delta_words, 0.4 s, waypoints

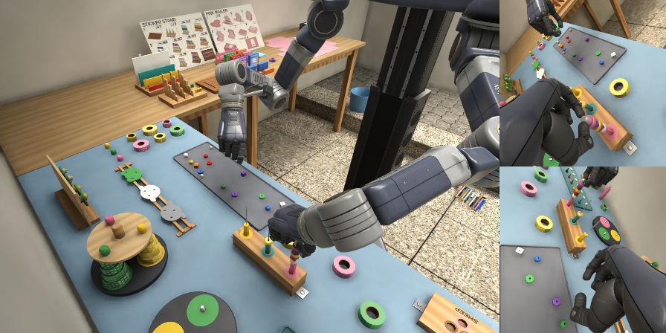R -28 501 676, 0 100 -3, 7 -3 -100, 10, tips 17 29 106, 18 66 108, 7 43 74, -10 40 66, -22 39 59. L 95 502 376, -1 100 1, 45 2 -89, 0, tips 18 -35 106, 19 -57 108, 7 -44 66, -10 -40 59, -21 -40 53. Base. Camera 1444, 0 62 79, 100 0 0

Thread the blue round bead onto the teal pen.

R right 0 tipaway 0 open 1t501500500i500500500m500500500r500500500l500500500 L right 2 down 2 near 1 ccw 13 close 1t500491496i502509495m500499497r499499498l500499498 B500500500
